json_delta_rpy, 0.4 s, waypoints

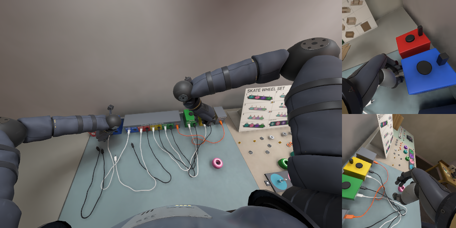R 441 -199 232, 5 -2 -100, -23 -97 0, 25, tips 15 27 125, 24 67 125, 6 67 125, -10 41 66, -22 40 59. L 536 336 42, 25 0 -97, 15 -99 4, 4, tips 14 -37 124, 26 -57 127, 5 -55 126, -10 -43 56, -22 -42 51. Base. Head -7 50. Camera 128 -9 681, 64 -8 -77, -12 -99 0

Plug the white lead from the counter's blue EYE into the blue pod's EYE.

{"right": {"position": {"x": -0.9, "y": -0.1, "z": 0.2}, "rotation": {"roll": 0.0, "pitch": -0.1, "yaw": 0.0}, "thumb": {"thumb_x": -0.1, "thumb_y": 0.1, "thumb_z": 0.0}, "index": {"index_x": -0.1, "index_y": 0.8, "index_z": -0.1}, "ring": {"ring_x": 0.0, "ring_y": 0.0, "ring_z": -0.4}, "little": {"little_x": 0.2, "little_y": 0.0, "little_z": 0.0}}, "left": {"position": {"x": 2.4, "y": -0.1, "z": 1.6}, "rotation": {"roll": 0.2, "pitch": 0.1, "yaw": 0.1}, "grip": 0.23, "thumb": {"thumb_x": 1.4, "thumb_y": 9.5, "thumb_z": 1.1}, "index": {"index_x": -0.1, "index_y": -11.2, "index_z": -0.3}, "middle": {"middle_x": 1.1, "middle_y": -12.5, "middle_z": 0.0}, "ring": {"ring_x": 0.1, "ring_y": 2.3, "ring_z": 6.0}, "little": {"little_x": 0.8, "little_y": 2.0, "little_z": 5.7}}, "base": {"forward": -0.4, "left": 0.0, "turn_left": 0.1}}
